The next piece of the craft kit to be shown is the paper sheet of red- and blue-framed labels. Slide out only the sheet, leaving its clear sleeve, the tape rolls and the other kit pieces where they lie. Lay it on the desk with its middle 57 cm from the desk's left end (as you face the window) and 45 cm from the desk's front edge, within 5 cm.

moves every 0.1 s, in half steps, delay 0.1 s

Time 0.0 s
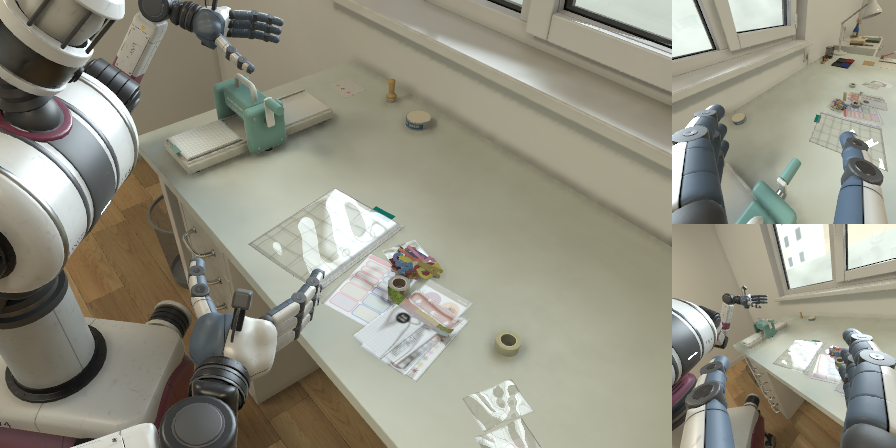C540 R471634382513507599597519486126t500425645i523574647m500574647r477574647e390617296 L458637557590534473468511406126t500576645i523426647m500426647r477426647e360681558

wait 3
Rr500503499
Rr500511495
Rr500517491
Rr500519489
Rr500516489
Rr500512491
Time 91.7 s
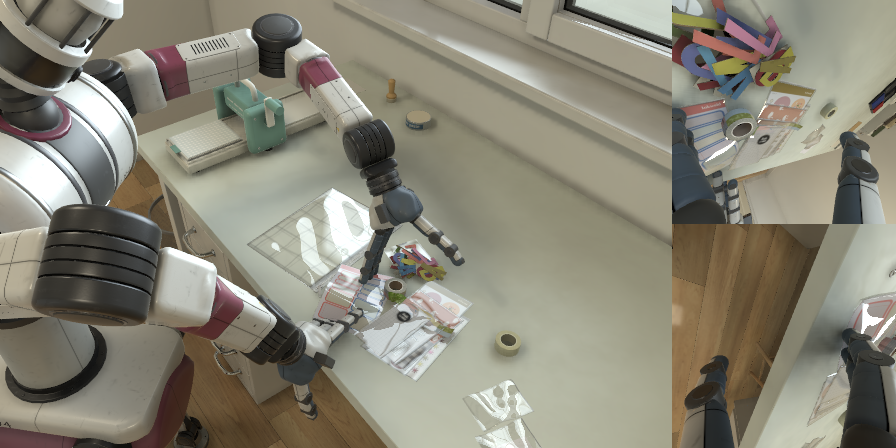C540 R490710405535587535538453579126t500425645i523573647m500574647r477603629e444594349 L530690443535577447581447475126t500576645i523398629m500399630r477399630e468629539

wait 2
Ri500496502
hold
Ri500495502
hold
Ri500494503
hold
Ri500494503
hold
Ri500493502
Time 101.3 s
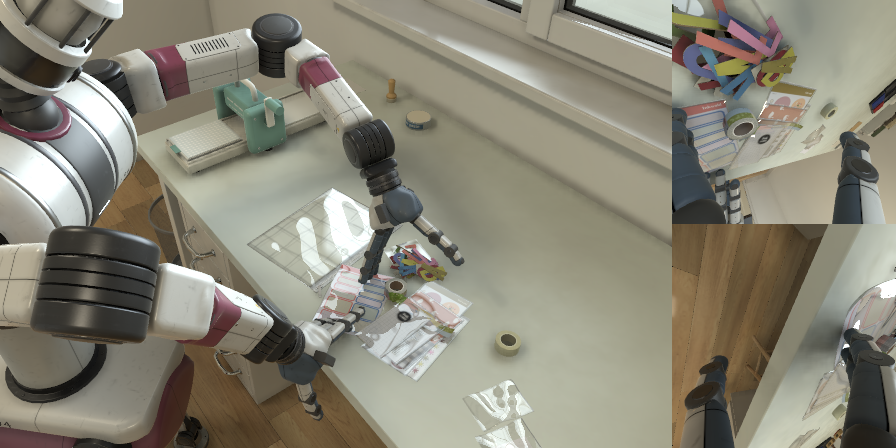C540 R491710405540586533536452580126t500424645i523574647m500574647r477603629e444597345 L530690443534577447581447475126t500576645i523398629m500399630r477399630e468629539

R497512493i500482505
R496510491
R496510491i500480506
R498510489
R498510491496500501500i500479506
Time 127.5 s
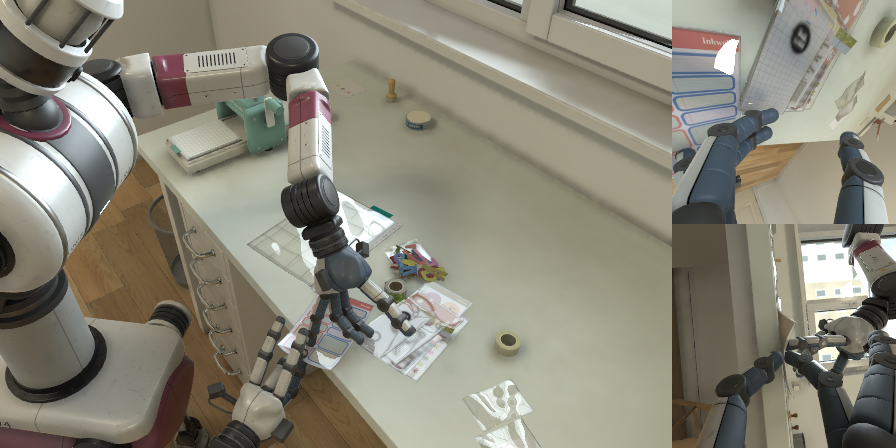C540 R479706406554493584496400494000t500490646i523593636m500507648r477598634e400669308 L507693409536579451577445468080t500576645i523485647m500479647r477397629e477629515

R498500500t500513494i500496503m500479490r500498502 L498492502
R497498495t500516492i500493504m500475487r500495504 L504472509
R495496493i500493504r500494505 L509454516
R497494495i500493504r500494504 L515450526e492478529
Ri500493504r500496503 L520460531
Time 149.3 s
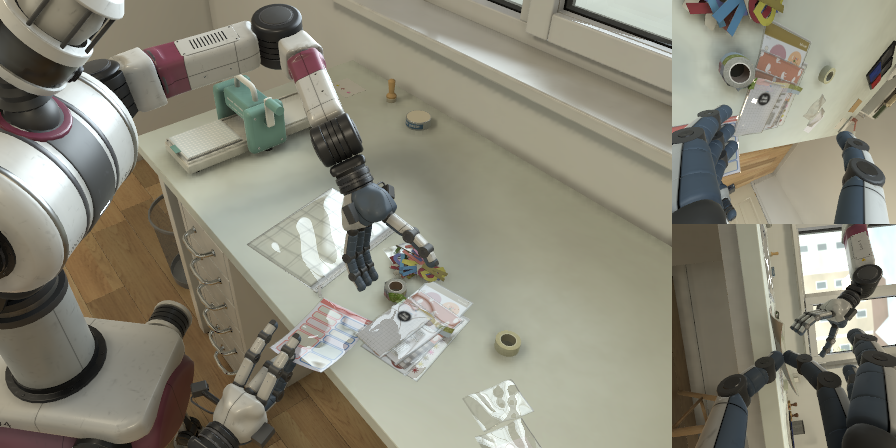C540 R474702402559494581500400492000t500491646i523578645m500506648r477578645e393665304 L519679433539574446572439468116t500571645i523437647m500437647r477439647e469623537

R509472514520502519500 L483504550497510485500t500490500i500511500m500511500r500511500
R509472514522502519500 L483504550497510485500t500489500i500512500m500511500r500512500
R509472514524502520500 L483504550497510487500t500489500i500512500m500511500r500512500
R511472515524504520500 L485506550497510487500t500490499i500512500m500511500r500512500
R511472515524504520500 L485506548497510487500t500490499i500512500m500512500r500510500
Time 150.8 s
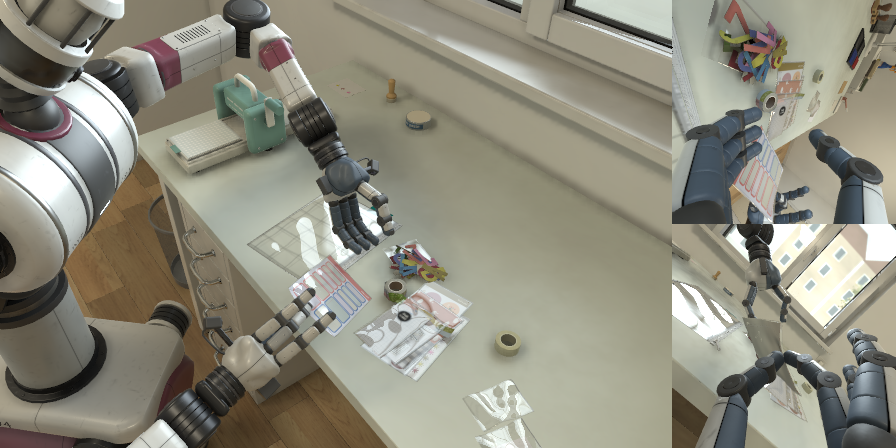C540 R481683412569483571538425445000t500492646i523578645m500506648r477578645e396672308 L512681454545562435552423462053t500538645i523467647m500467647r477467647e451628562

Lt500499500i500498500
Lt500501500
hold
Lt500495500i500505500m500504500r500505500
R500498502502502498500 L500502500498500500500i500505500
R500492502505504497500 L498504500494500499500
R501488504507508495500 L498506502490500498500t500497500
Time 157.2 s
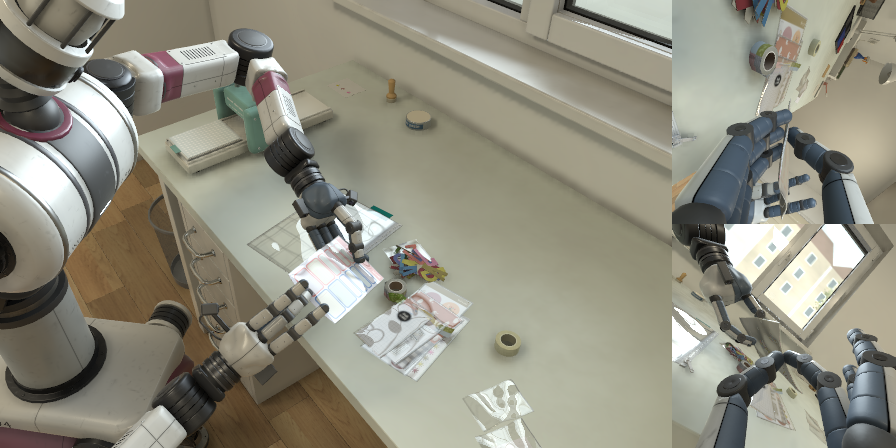C540 R481676413575469559523430433000t500492646i523578645m500506648r477578645e395680313 L502682442547544424550415482000t500511646i523500647m500493648r477498647e449644561

R497500497 Lt500488495
R497500495 Li500504498
R497498495 L502500502
R497498495
R497498495
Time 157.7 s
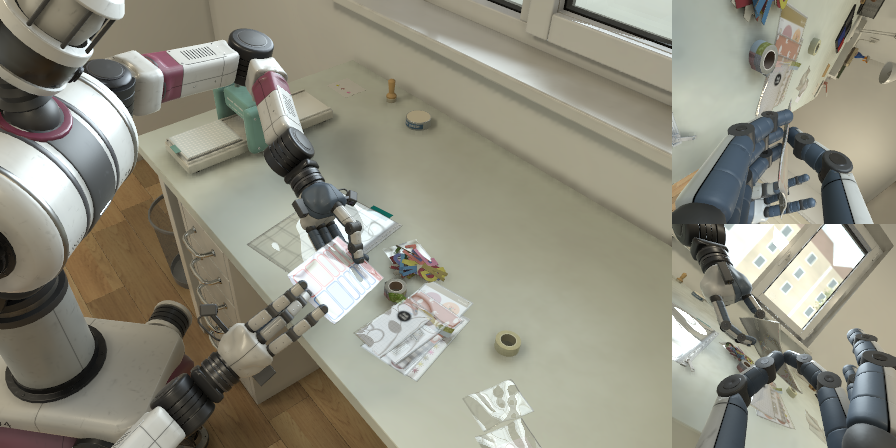C540 R481676412575469559524430433000t500492646i523578645m500506648r477578645e395679313 L502682442547544424550415482000t500510646i523501647m500492648r477497647e449644561

R495498493
hold
R493498494
R493500492
hold
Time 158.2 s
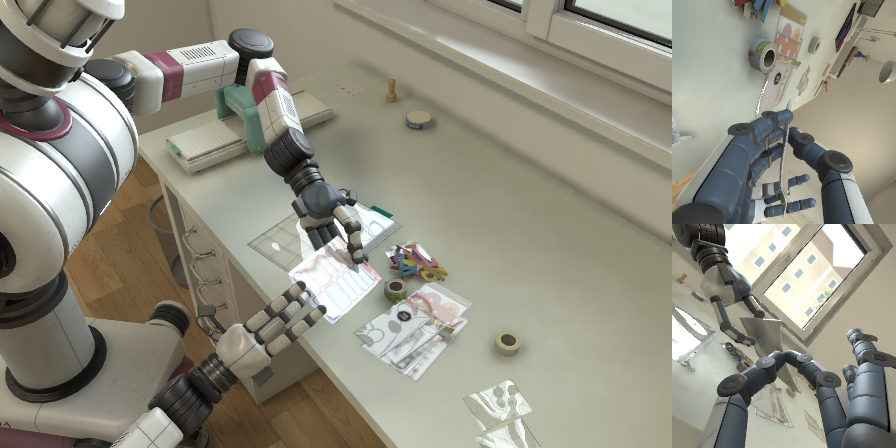C540 R480676412575469559523430433000t500492645i523578645m500507649r477578645e394679312 L501682441547544423550415482000t500510646i523501647m500492648r477497647e450644561

Rm500458469
Rm500459470
hold
hold
hold
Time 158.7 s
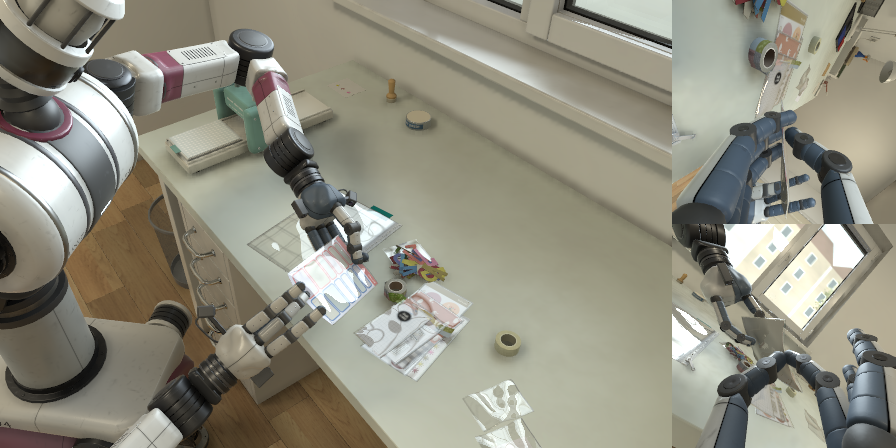C540 R480676412575469559524430433000t500494645i523578645m500506649r477578645e394679312 L501682441547544423550415482000t500509646i523504645m500492648r477497647e450644561

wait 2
R495498493
R494498490
R494498490
R494498490
R493498492
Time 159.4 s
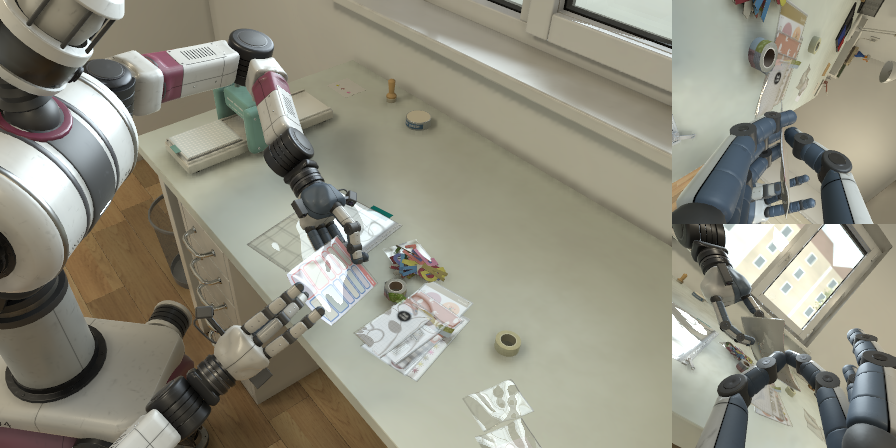C540 R479676411575469559524430433000t500494645i523578645m500506649r477578645e394678311 L501682441547544423550415482000t500509646i523504645m500492648r477496647e450644561

R493498492
R493498492
hold
hold
R497500495
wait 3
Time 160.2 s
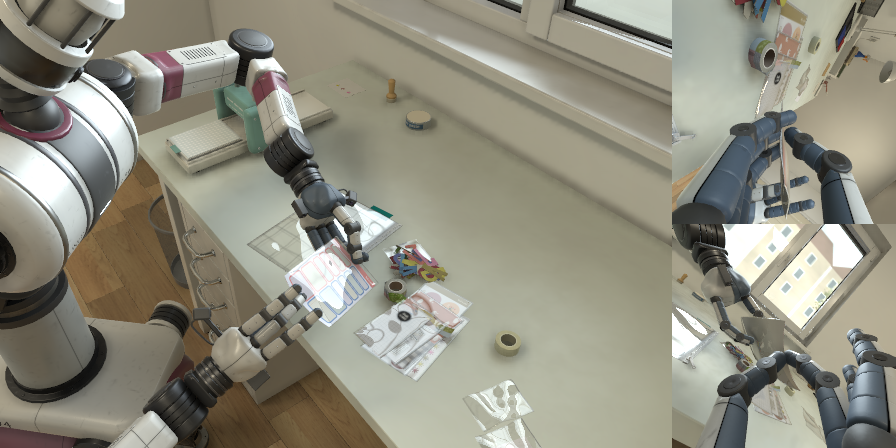C540 R479675410575469559523430433000t500494645i523578645m500506649r477578645e393677310 L501682441547544423550415482000t500509646i523504645m500491648r477496647e450644561

R495498495 L507502508
R493498492 L506502510
R492500492 L508504512
R492500490 L508504512
R492498490 L508504512
R492498490 L506504510
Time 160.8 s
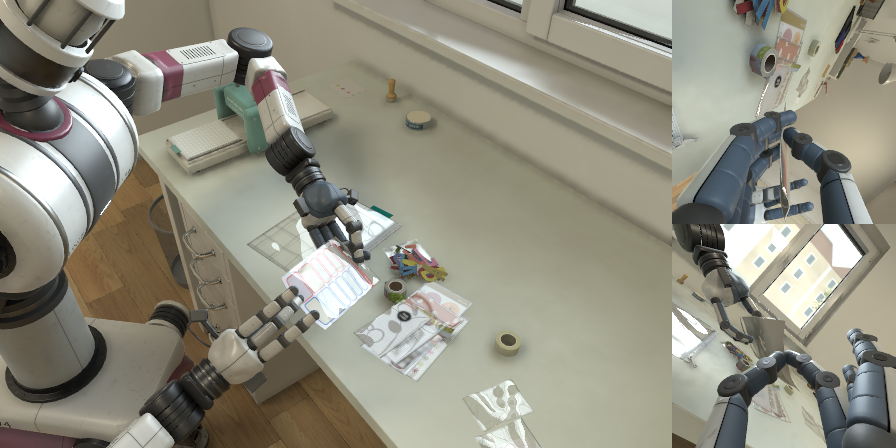C540 R477675409575469559523430433000t500494645i523578645m500506649r477578645e392676310 L502682443547544424550415482000t500507645i523504645m500492648r477498647e449644561

R490498492 L506504510
R488500489 L508504512
R486498487 L507504514
R485498484 L509506516
R481498484 L508508518
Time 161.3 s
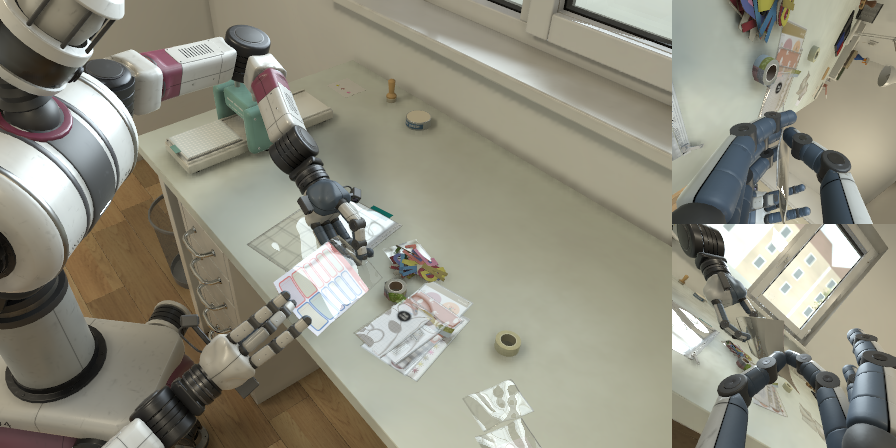C540 R475675406575469559523430433000t500494645i523578645m500506649r477578645e389674307 L504684446547544424550415482000t500507645i523504645m500492648r477499646e448643563

R480498481 L510508521
R480496481 L510508521
R480498481 L510508521
R480498481 L510508521
R480498481 L510506519
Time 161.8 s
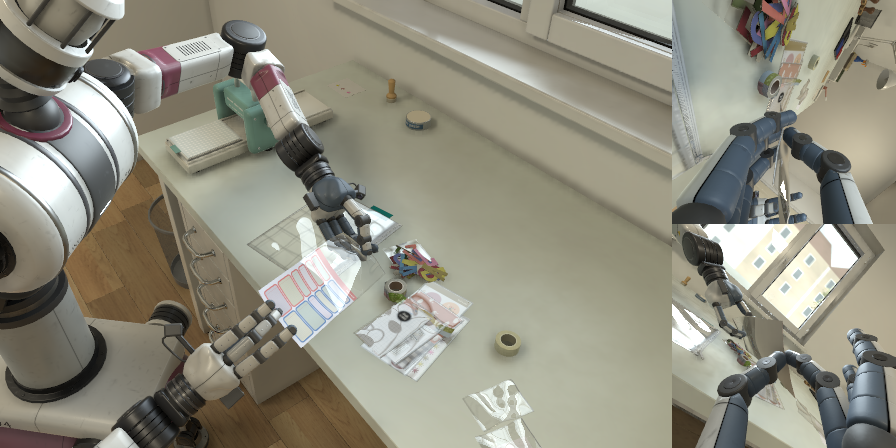C540 R469674401575469559523430433000t500494645i523578645m500506649r477578645e385669304 L506686451547544424550415482000t500507645i523504645m500492648r477499646e445641565

R481496482 L510508519
R481498484 L510508519
R483498484 L508506518
R485498484 L507506516
R486498487 L507506514
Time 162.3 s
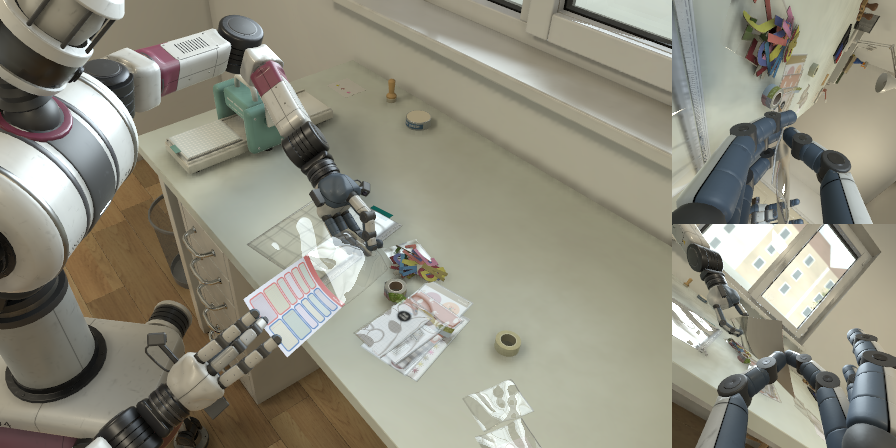C540 R465674397575469559523430433000t500494645i523578645m500506649r477578645e380664301 L509687456547544424550415482000t500507645i523504645m500491648r477500646e444639566

R488500489 L506504510
R490500492 L504504509
R493500494 L503502507
R495498495 L503502505
Re492500500
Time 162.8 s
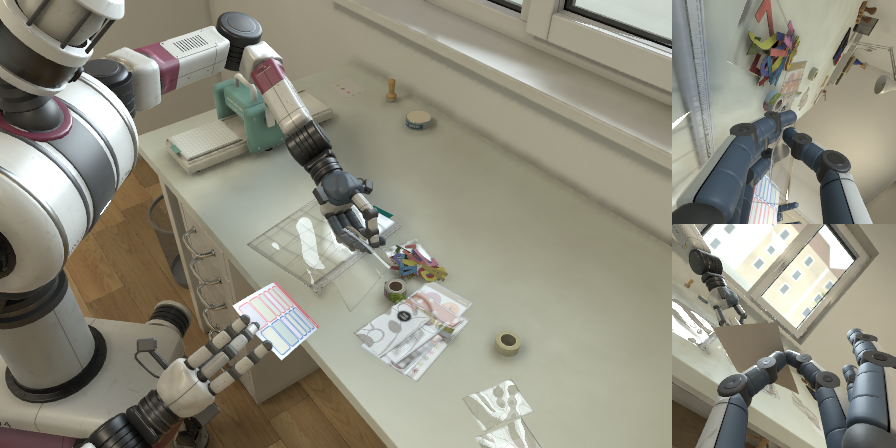C540 R462673394575469559523430433000t500494645i523578645m500506649r477578645e378661299 L510688458547544424550415482000t500507645i523504645m500491648r477501645e443638567

hold
hold
hold
hold
hold
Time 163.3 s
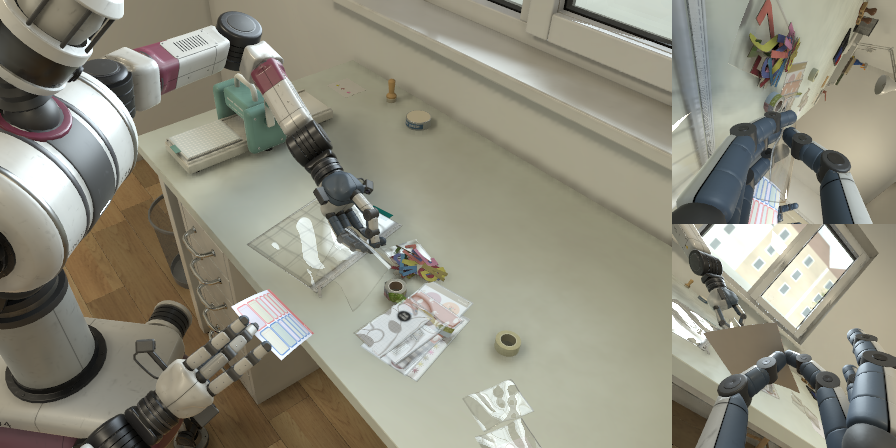C540 R462673394575469559523430433000t500494645i523578645m500506649r477578645e377661299 L510689458547544424550415482000t500507645i523504645m500491648r477501645e443638567

hold
hold
hold
hold
hold
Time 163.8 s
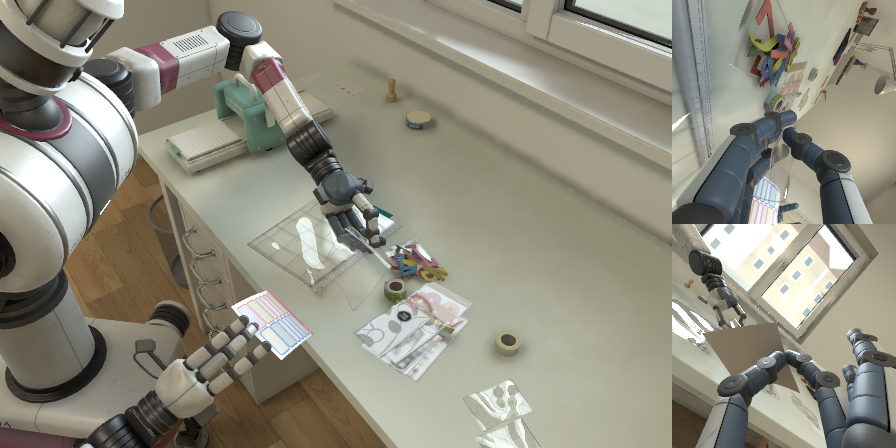C540 R462673394575469559523430433000t500494645i523578645m500506649r477578645e377661299 L510689458547544424550415482000t500507645i523504645m500491648r477501645e443637567

hold
hold
hold
L499494496503500497500
L498484491508500493500
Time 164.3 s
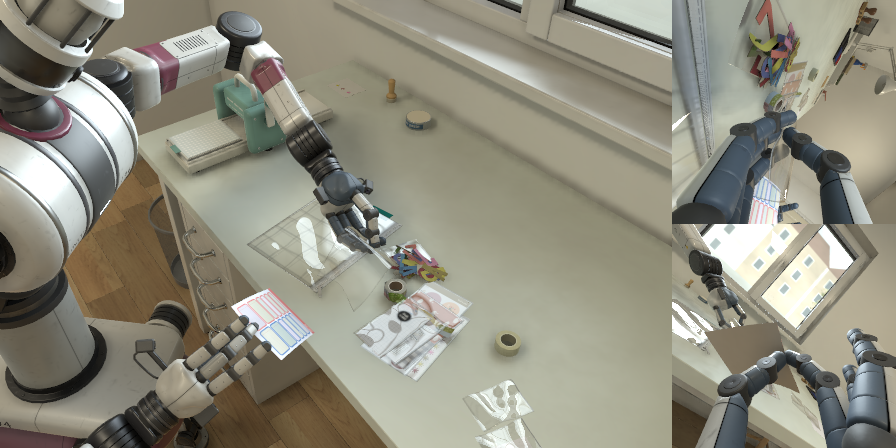C540 R462673394575469559523430433000t500494645i523578645m500506649r477578645e377661299 L510688458548544424550415482000t500507645i523504645m500491648r477501645e443637567

L496470483512498490500
L493458476517498487500
L490456469517498487500
L490458463515498489500
L485466456510498494500
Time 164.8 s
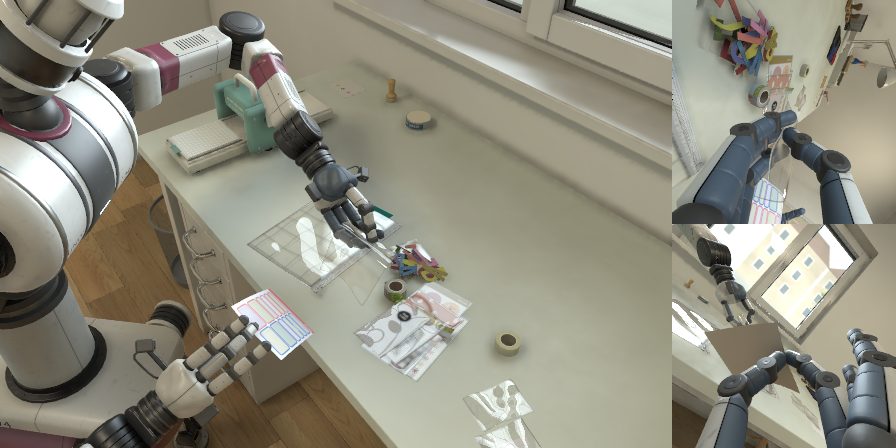C540 R462673394575469559523430433000t500494645i523578645m500506649r477578645e377661299 L509680453553548430542414472000t500507645i523504645m500491648r477501645e446637565

L482474451506498499500e535506469
L482484451
L483492455503500503500
R500500500 L489502467503500505500
L494512480505500507500
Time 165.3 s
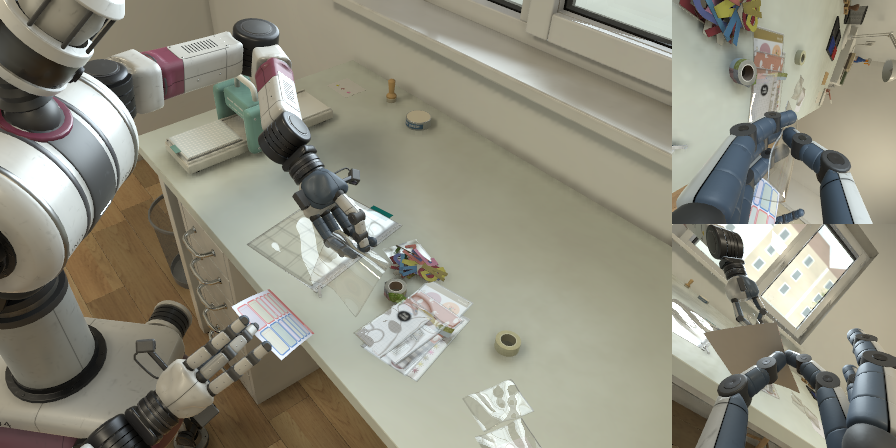C540 R462673394575469559523430433000t500494645i523578645m500506649r477578645e377661299 L504675441554552433542415468000t500507645i523504645m500491648r477501645e454637558

L502524498507500508500
L508526510507500508500
L514524519508500512500
L517518524509500514500
L519516525512500513500
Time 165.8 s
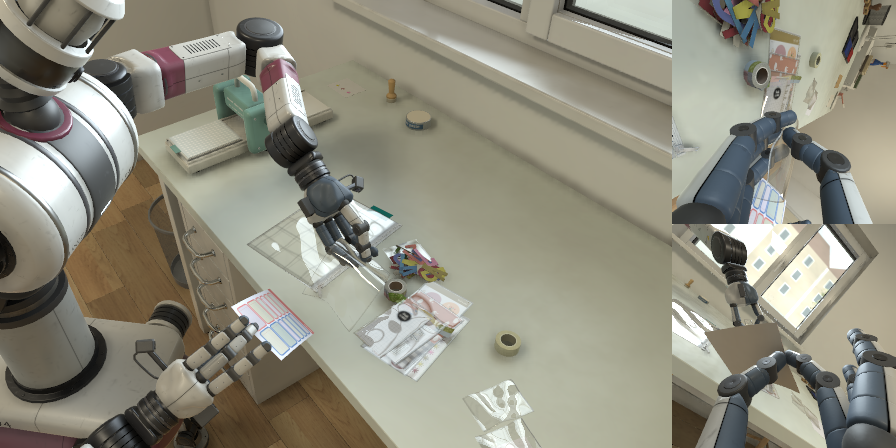C540 R462673394575469559523430433000t500494645i523578645m500506649r477578645e377661299 L506681442549560437549421463000t500507645i523504645m500491648r477501645e457636555

L519518525512500513500
L518520522512500513500
L514518521512498511500
L512518519514496511500
L513516517516494512500
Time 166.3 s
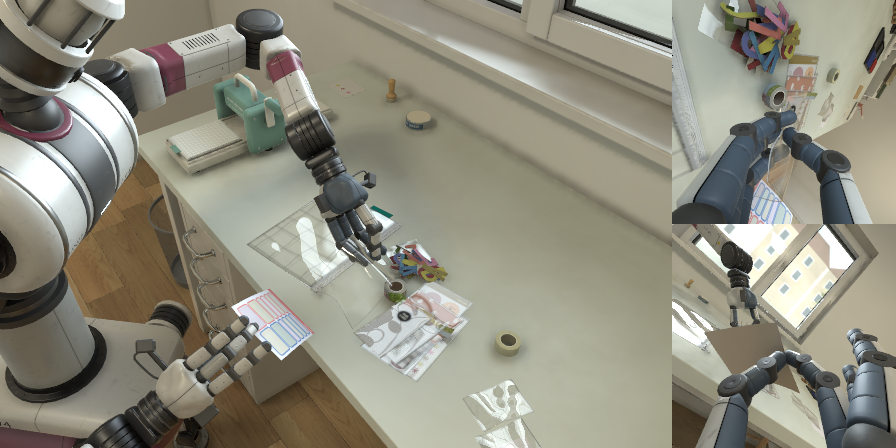C540 R462673394575469559523430433000t500494645i523578645m500506649r477578645e377661299 L510686448542571444558431456000t500507645i523504645m500491648r477501645e458631555

L513516517516494510500
L509518516514496509500
L511518517514496509500
L509514514514496509500
L508510510511496506500
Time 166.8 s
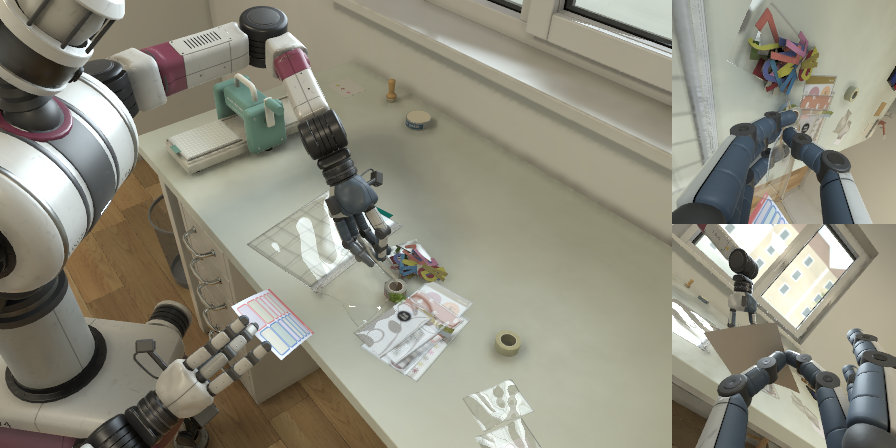C540 R462673394575469559523430433000t500494645i523578645m500506649r477578645e377661299 L513690453538581456565443450000t500507645i523504645m500491648r477501645e460629551

L505508507507498506500
hold
hold
L500500500
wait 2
L498500502
L495502505498500498500
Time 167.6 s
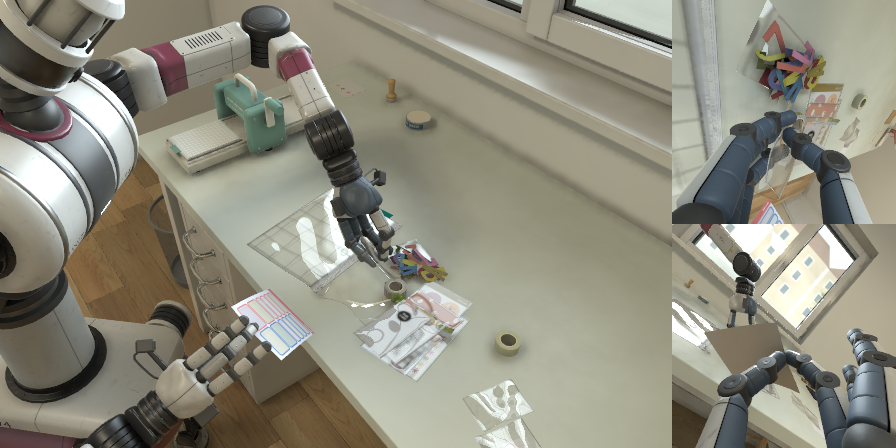C540 R462673394575469559523430433000t500494645i523578645m500506649r477578645e377661299 L514692454535584460568447449000t500507645i523504645m500491648r477501645e462628549

L490502508
L486504509498500498500
L484504509498500498500
L486504509498500498500
L490502508
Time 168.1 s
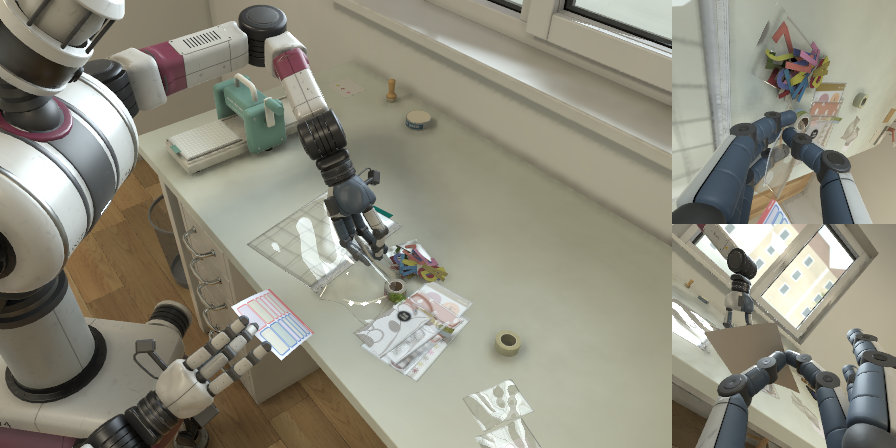C540 R462673394575469559523430433000t500494645i523578645m500506649r477578645e377661299 L511692456537583459567445449000t500507645i523504645m500491648r477501645e460629552

L492502507498500500500
hold
hold
hold
hold
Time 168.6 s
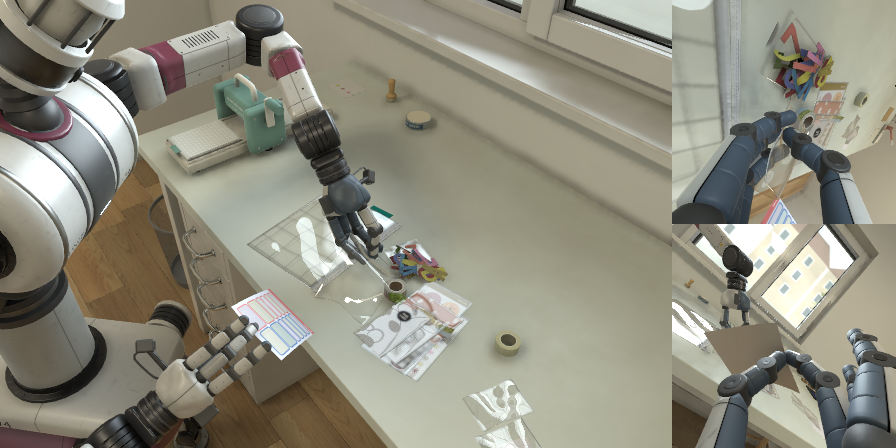C540 R462673394575469559523430433000t500494645i523578645m500506649r477578645e377661299 L509693457538583458566444450000t500507645i523504645m500491648r477501645e458629554

Lt500497498i500494501m500504498r500495501
Lt500520504i500475506m500481502r500478505
L500498500t500545503i500450505m500457501r500453505
L500496500502500500500t500551501i500441500m500451499r500450502
L500496500502500502500t500539498
L500498498502500502500t500526495m500481496r500478496
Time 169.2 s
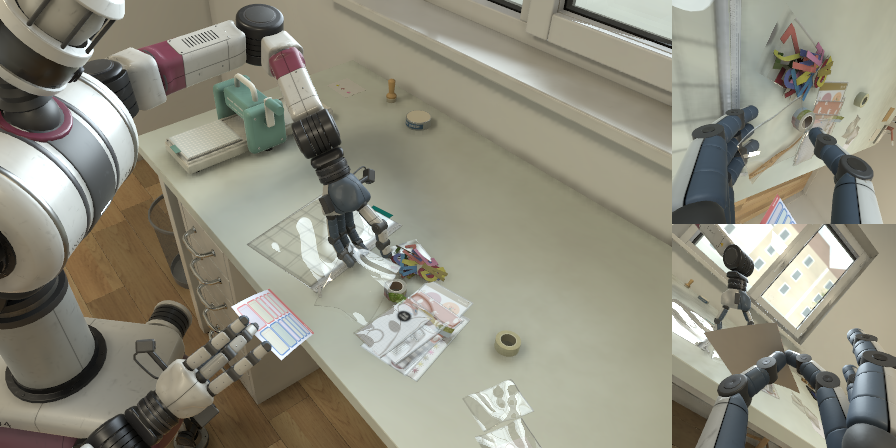C540 R462673394575469559523430433000t500494645i523578645m500506649r477578645e377661299 L509692457537583459566445449078t500546649i523453650m500450650r477456651e458629554

L500498498502500502500t500514497r500487497
L500496500502500502500
L500496500502500502500
L500496502502500502500t500501499r500498499
L500494502502500502500
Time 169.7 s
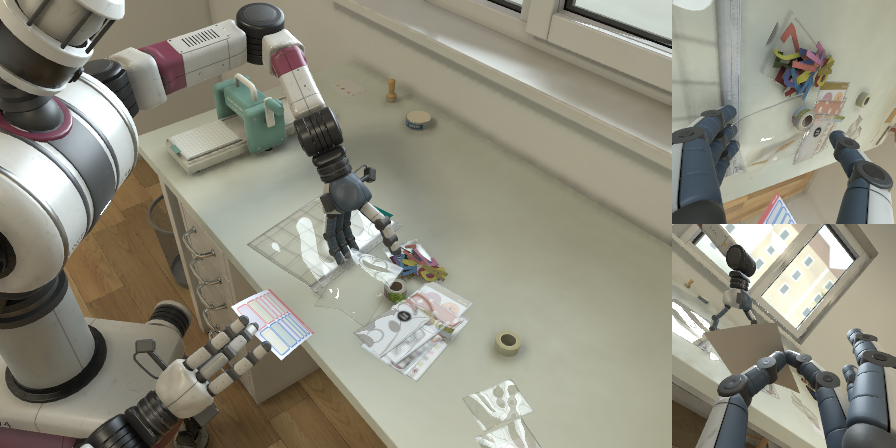C540 R462673394575469559523430433000t500494645i523578645m500506649r477578645e377661299 L509692457535584460568447449108t500564646i523438647m500438647r477439647e459628553

L500494502502500502500
L500494500
L498496500502500502500
L495494503
L493492505502500500500
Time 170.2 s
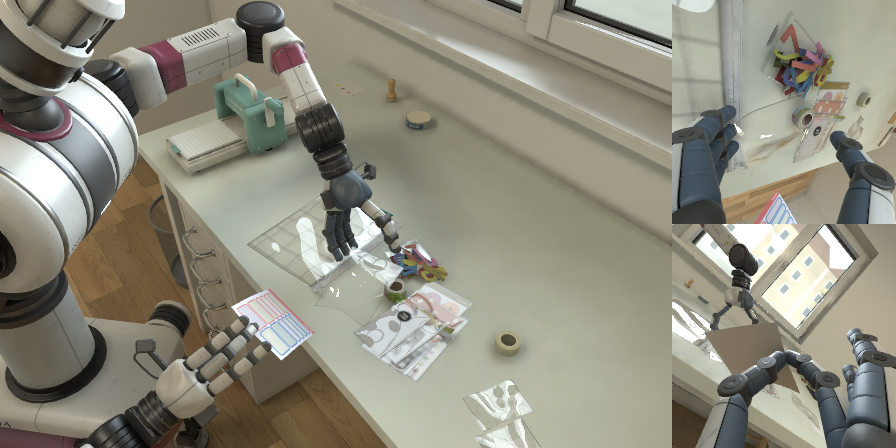C540 R462673394575469559523430433000t500494645i523578645m500506649r477578645e377661299 L509690458534586461569449448108t500564645i523438647m500438647r477438647e459627553

L488490508502500500500
L484490509
L481488512
L479484512
L477474509498500500500
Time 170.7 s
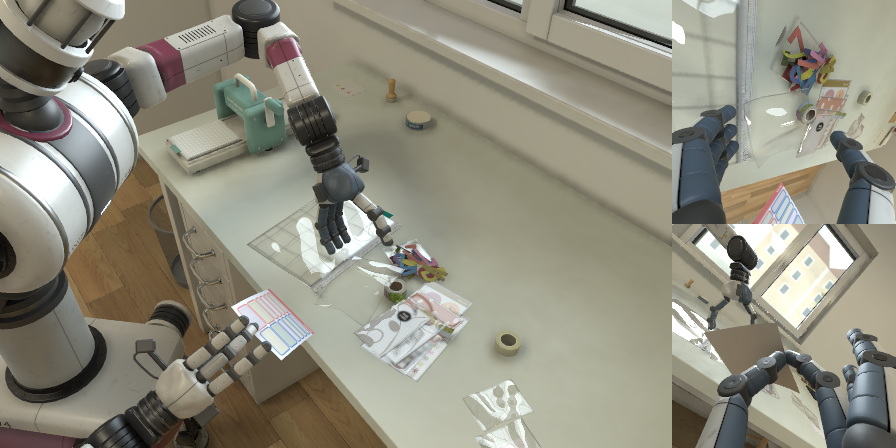C540 R462673394575469559523430433000t500494645i523578645m500506649r477578645e377661299 L505687460534586461569450448108t500564645i523438647m500438647r477438647e457626555

L476466507495502497500
L474460505493502496500
L475460501493502496500
L482468498495502497500
L490478500
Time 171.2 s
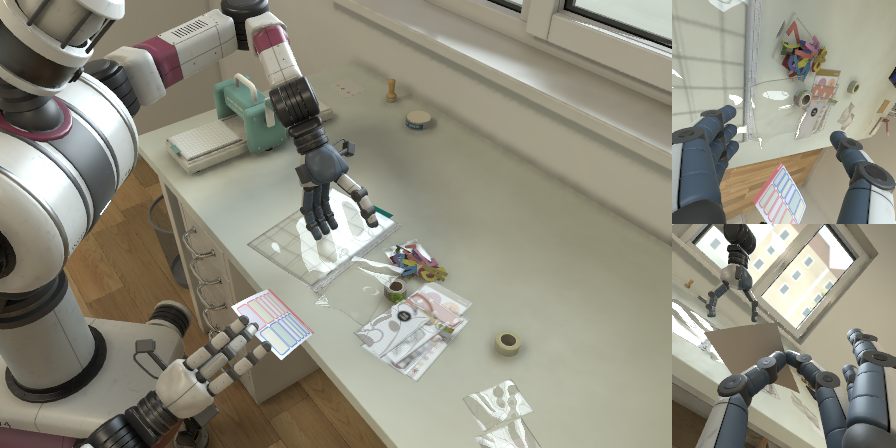C540 R462673394575469559523430433000t500494645i523578645m500506649r477578645e377661299 L499678461536583457567445450108t500564645i523438647m500438647r477438647e452623561

L494490501498500500500
hold
hold
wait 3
R506498501502502498500 L499498496496500499500t500492500i500507500m500507500r500508500
R516498503505504497500 L498498489492496498500t500487500i500511500m500512500r500512500
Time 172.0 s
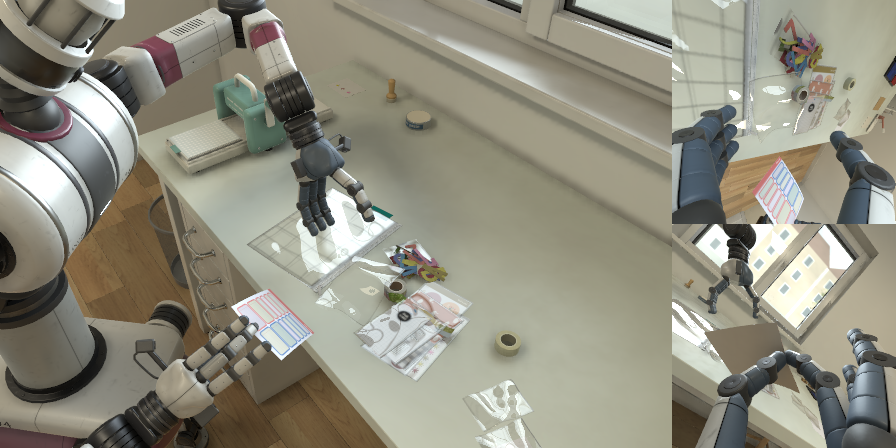C540 R462673394575469558523430433000t500494645i523578645m500506649r477578645e377661299 L498676461536582456566444450108t500564645i523439647m500438647r477438647e450623562

R527496506510510494500 L498496483489492495500i500511500m500512500r500512500
R537492508512514490500 L497494475485490495500t500492500i500511500m500512500r500512500e502518500
R546492512515516487500 L496494471481488494500i500511500m500512500r500512500e502520500
R554492516515518487500 L494494470479488491500t500495500i500511500m500512500r500512500
R557496519513516488500 L493492468477488491500t500493500i500511500m500511500r500511500
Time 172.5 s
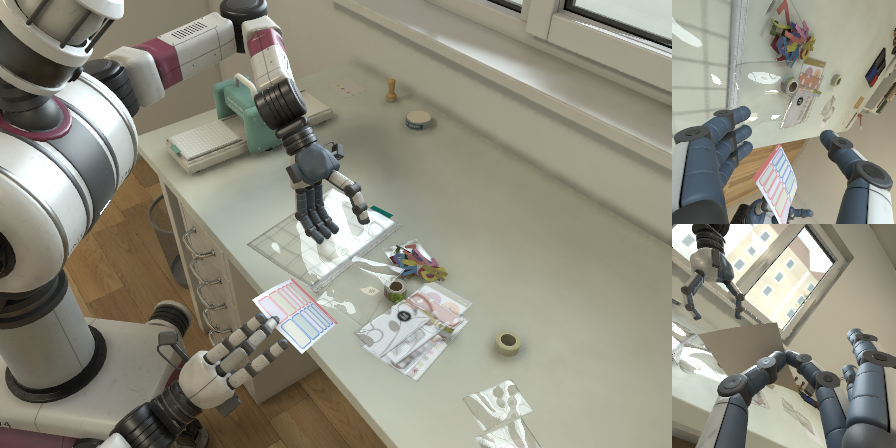C540 R471671396577457547510436424000t500494645i523578645m500506649r477578645e383671304 L497675455543574449567435464077t500551645i523456647m500457647r477457647e450626562

R556498523510512492500e541554546 L495492468477486491500t500491500i500505500m500505500r500505500
R554502526507506495500e540544543 L495492468477486491500t500490500i500505500m500504500r500504500
R551506529502504498500e539534539 L495492468479488491500t500490500
R551506529500502498500e541524536 L495492468479488493500t500499500
R551510529e539522535 L495494468477488493500t500494499i500506499m500505499r500505499
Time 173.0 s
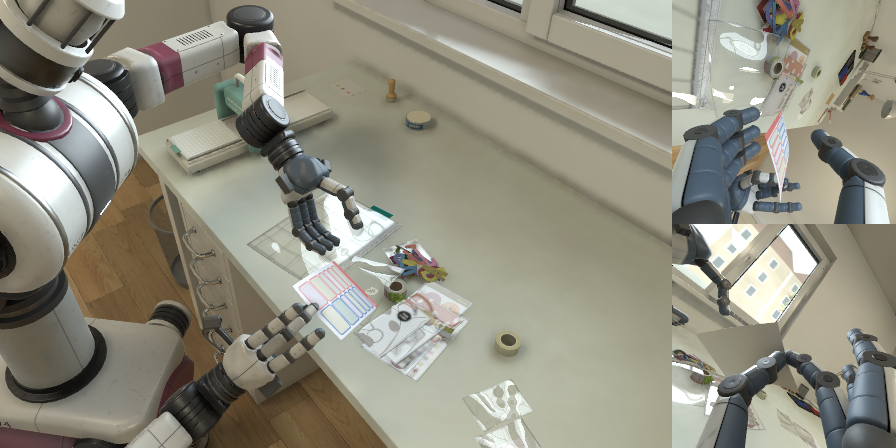C540 R485671402578450538501440420000t500494645i523578645m500506649r477578645e394683316 L496672447555560442565425485057t500540645i523465647m500465647r477465647e453631560

R545510528 L497494467479488491500t500499500i500501500m500501500r500501500
R538508525 L497496469481488492500t500492499i500504499m500503499r500503499
R527504516 L501498469487492495500t500498500i500498500m500499500r500498500
R518504510 L506504471490494498500
L512508472
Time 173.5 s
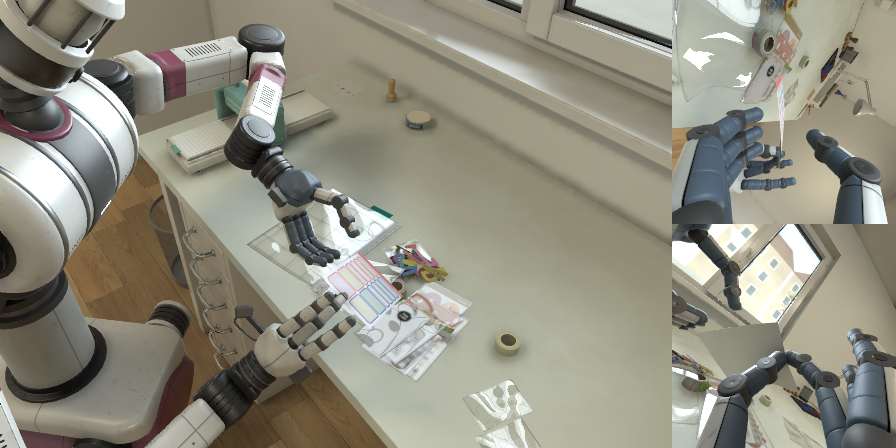C540 R495673408577449538500440420000t500494645i523578645m500506649r477578645e403688324 L496671438564547439561421503050t500535644i523467646m500467646r477468646e457639554

L514510474i500499500
R500500500 L515510477
L513510478
L510508482
L506504489
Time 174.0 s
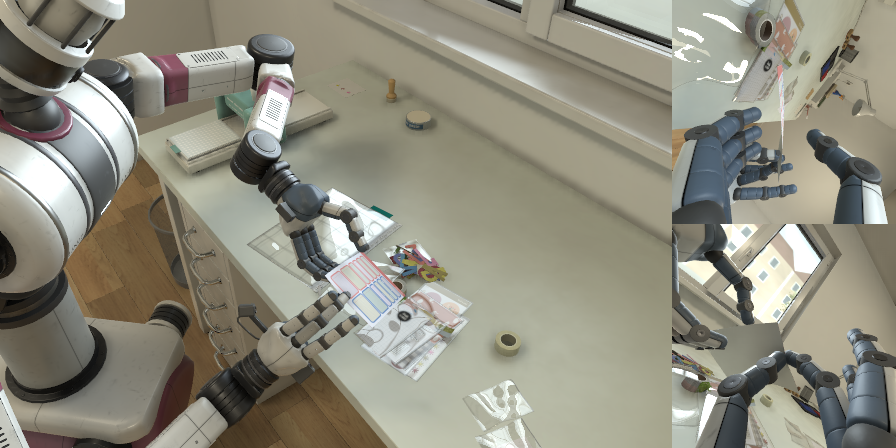C540 R496674409578450538501440420000t500494645i523578645m500506649r477578645e404688324 L499673432564546439561421505051t500536645i523466646m500467646r477466646e462642548

L503502495
hold
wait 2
Lt500495500i500505500m500504500r500504500
hold
Li500505500m500504500r500504500
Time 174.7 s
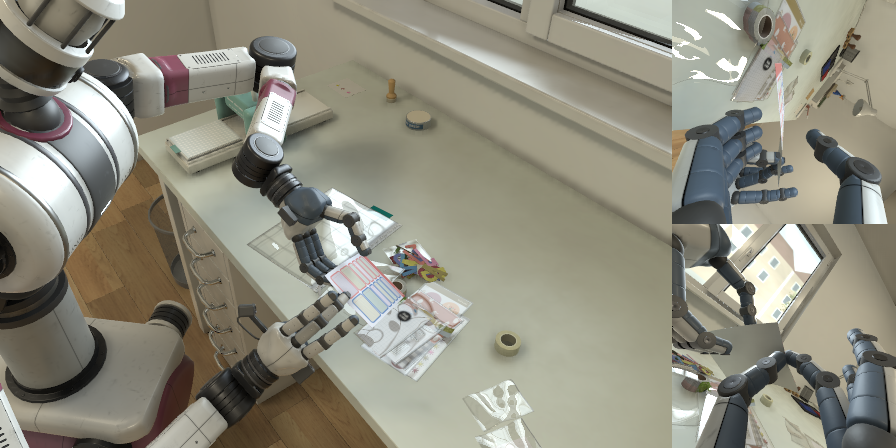C540 R496673409578450538501440420000t500494645i523578645m500506649r477578645e404688324 L500674431564546439561421505048t500534645i523468646m500468646r477468646e463642546

Lt500495500i500505500m500504500r500504500
Lt500495500i500505500m500504500r500504500
Li500505500m500504500r500504500
Lt500495500i500505500m500504500r500504500
Lt500496500i500505500m500504500r500504500
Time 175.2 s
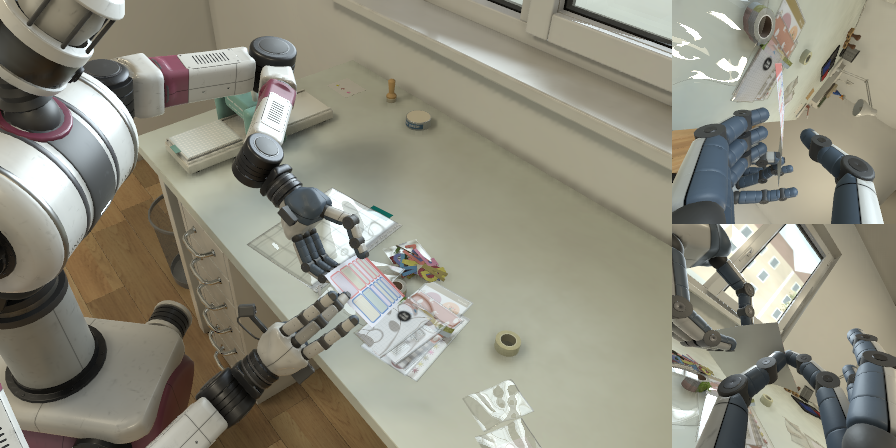C540 R496673409578450538501440420000t500494645i523578645m500506649r477578645e404688324 L500674431564546439561421505036t500528645i523475646m500474646r477473646e463642546

Lt500496500i500505500m500504500r500504500
Lt500496500i500505500m500504500r500504500
Lt500496500i500505500m500504500r500504500
Lt500496500i500505500m500504500r500504500
Lt500496500i500505500m500504500r500504500
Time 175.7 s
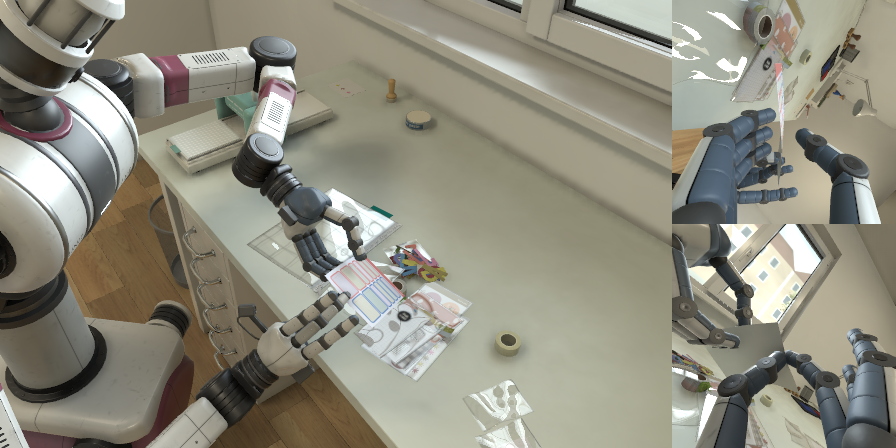C540 R496673409578450538501440420000t500494645i523578645m500506649r477578645e404688324 L500674431564546439561421505025t500522645i523482646m500480646r477479646e463642546

Lt500496500i500505500m500504500r500504500
Lt500496500i500505500m500504500r500504500
Lt500496500i500505500m500504500r500504500
Lt500496500i500505500m500504500r500504500
Lt500496500i500505500m500504500r500504500
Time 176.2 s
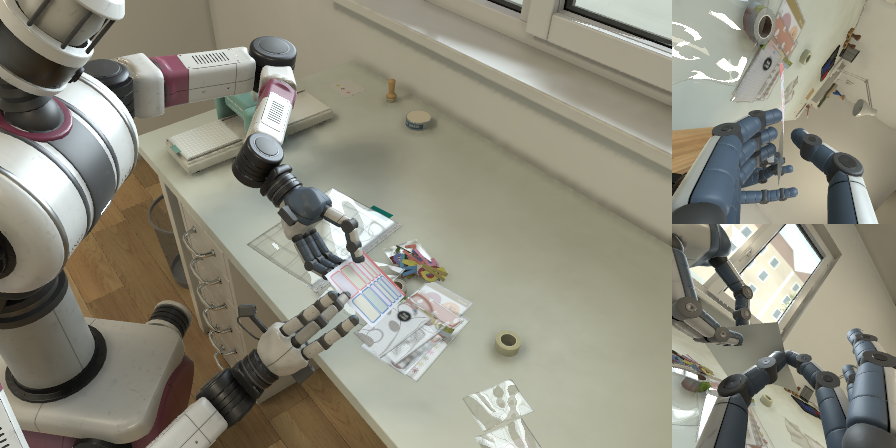C540 R496673409578450538501440420000t500494645i523578645m500506649r477578645e404688324 L500674431564546439561421505014t500517645i523490647m500486646r477485646e463642546

Lt500496500i500505500m500504500r500504500
Lt500496500i500505500m500504500r500504500
Lt500496500i500505500m500504500r500504500
Lt500496500i500505499m500504500r500504500
Lt500496500m500504500r500504500
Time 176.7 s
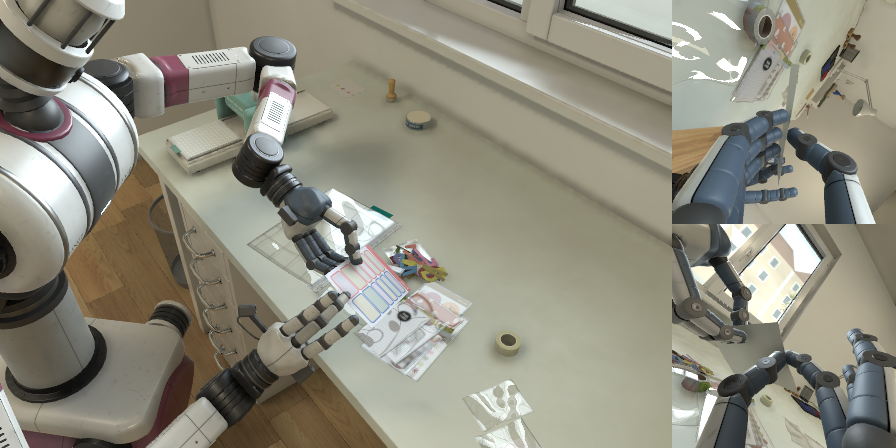C540 R496673409578450538501440420000t500494645i523578645m500506649r477578645e404688324 L500674431564546439561421505003t500511645i523497647m500491646r477491646e463642546

Lt500496500i500503500m500504500r500504500
Lt500495500m500505500r500504500
Lt500495500m500506500r500505500
Lt500496499m500507499r500505500
Lm500503499r500501500
Lt500492497i500503499m500505498r500502499
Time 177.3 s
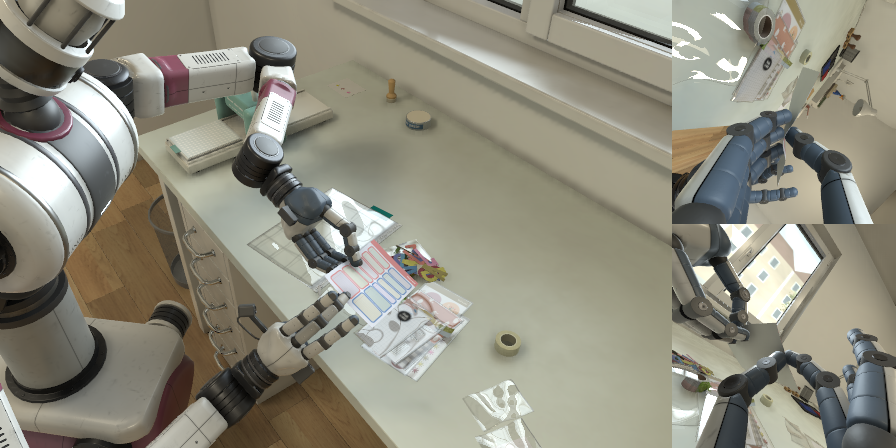C540 R496673409578450538501440420000t500494645i523578645m500506649r477578645e404688324 L500674431564546439561421505000t500510646i523499647m500494648r477497647e463642546

Lt500489495i500504498m500507497r500503498
Lt500489495i500504498
Lt500489495
hold
hold
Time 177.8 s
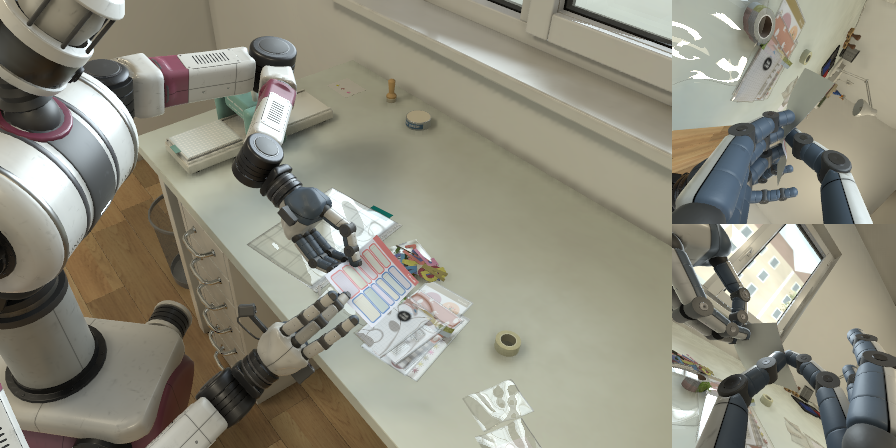C540 R496673409578450538501440420000t500494645i523578645m500506649r477578645e404688324 L500674431564546439561421505000t500508646i523503645m500493648r477497646e463642546

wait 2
Rt500519489i500502499m500466476r500502499
Rt500495498i500512494m500493492r500511494
Rt500471502i500521487m500527499r500517490
Rt500458501m500542498r500519488
Rt500460500i500513491m500543499r500515489
Rt500476498i500508494m500524498r500509493
Rt500489499m500508499r500505496
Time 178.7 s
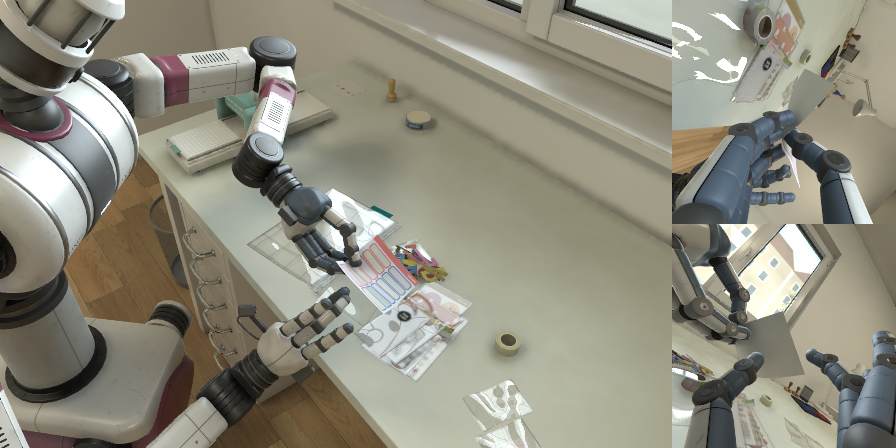C540 R496673409578450538501440420061t500461646i523598633m500540648r477598633e404688324 L500674431564546439561421505000t500508646i523503645m500492648r477498646e463642546

hold
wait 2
R498500498
R495500493 L502500502
R491500484 L505498505
R488500473 L510494512
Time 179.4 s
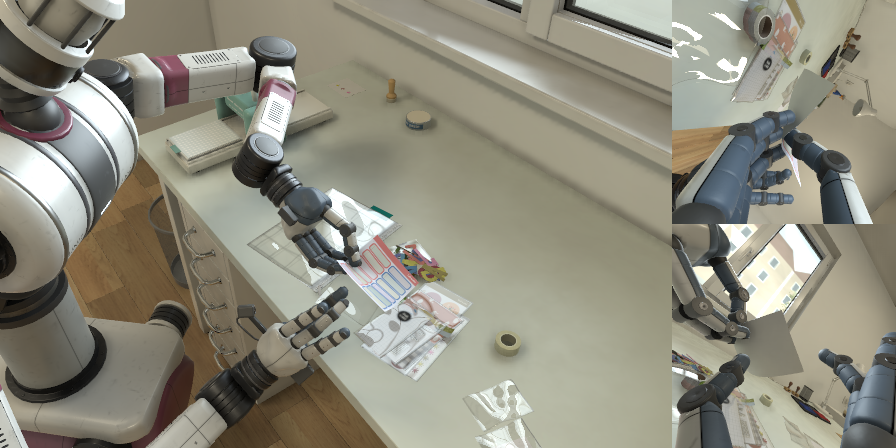C540 R496674408578450538501440420080t500451645i523603629m500548647r477603629e403687324 L500674431564546439561421505000t500508646i523503645m500492648r477499646e463642546

R483500464498500502500 L514492521
R481498457496500501500 L520490531
R483496455491500502500e469472463 L526490542502498500500
R487496458483500504500 L527492555506496499500
R492494461474502507500 L526496569508492500500
